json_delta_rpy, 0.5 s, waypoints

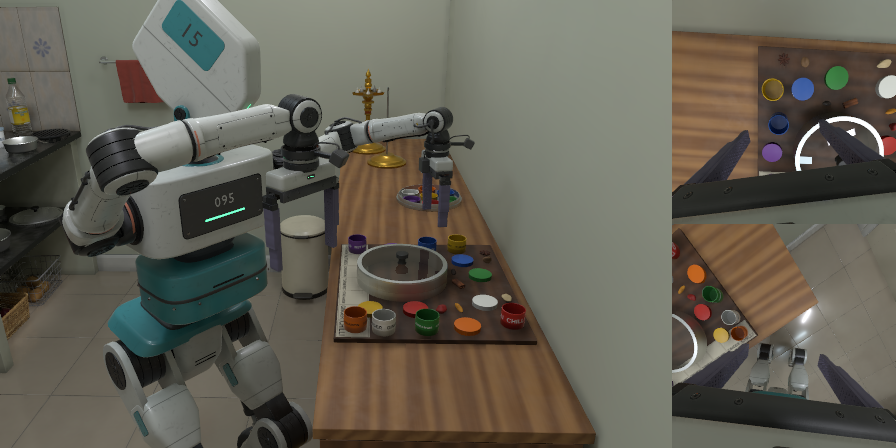R 372 18 1025, 0 0 -100, 0 -100 0, 128. L 249 611 899, 2 0 -100, 80 -59 1, 128. Base. Camera 1118 -648 1491, -65 66 -38, 71 70 -1

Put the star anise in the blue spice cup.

{"right": {"position": {"x": 0.0, "y": -0.3, "z": -0.8}}, "left": {"position": {"x": -2.9, "y": 5.8, "z": -10.5}, "rotation": {"roll": 0.3, "pitch": 0.7, "yaw": 1.6}}}
